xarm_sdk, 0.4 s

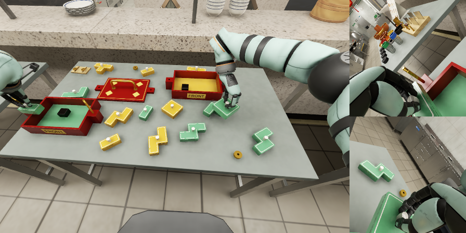R 542 -176 129, 0 -1 -100, -94 -35 0, 7, tips 13 29 104, 20 49 105, 5 49 105. L 515 597 122, -1 -1 -100, -5 -100 1, 7, tips 13 -29 104, 21 -48 105, 6 -49 105. Base. Camera 177 6 521, 60 3 -80, 4 -100 -1
right.set_servo_cartesian([542.0, -175.6, 129.2, -179.9, -0.4, -69.6])
right.set_gripper_position(77)
right.move_thumb(13.0, 28.9, 104.3)
right.move_index(19.6, 48.7, 105.0)
right.move_middle(5.4, 49.1, 105.2)
left.set_servo_cartesian([515.1, 596.7, 121.8, 179.6, 0.5, -2.7])
left.set_gripper_position(76)
left.move_thumb(13.4, -28.8, 104.5)
left.move_index(20.5, -48.4, 104.9)
left.move_middle(5.9, -48.7, 105.4)
base.move(0.0, 0.0, 0.0)

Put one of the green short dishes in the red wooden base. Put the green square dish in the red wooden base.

right.set_servo_cartesian([495.1, -85.7, 181.9, -179.9, 0.0, -96.3])
right.set_gripper_position(0)
right.move_thumb(13.7, 36.4, 102.7)
right.move_index(18.9, 44.8, 103.6)
right.move_middle(5.3, 46.2, 104.9)
left.set_servo_cartesian([587.1, 556.4, 106.0, 179.9, 0.2, 1.1])
left.set_gripper_position(0)
left.move_thumb(13.8, -35.3, 102.7)
left.move_index(19.9, -45.7, 104.0)
left.move_middle(5.5, -44.1, 103.5)
base.move(0.0, -0.1, 0.0)
